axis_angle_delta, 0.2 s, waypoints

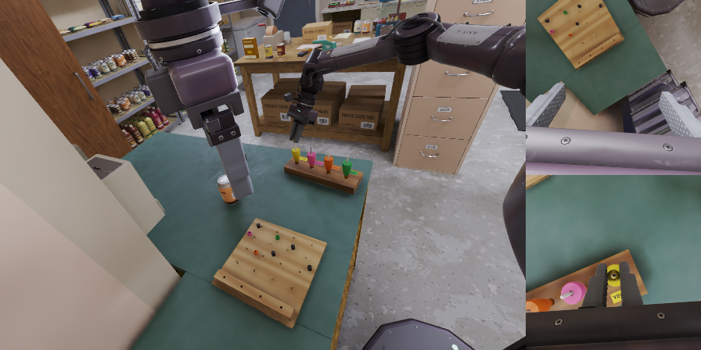R 608 -474 169, 27 42 -87, 84 -54 0, 13. L 505 86 513, 0 0 -100, -71 71 0, 110. Base. Camera 348 277 677, 38 -66 -64, -91 -37 -17

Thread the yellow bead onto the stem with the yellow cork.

right position: -0.1 0.0 -1.0; gripper: 0.0
left position: 0.0 0.0 0.0; rotation: -1.00 0.07 -0.02 0.1
base: 0.0 0.0 0.0
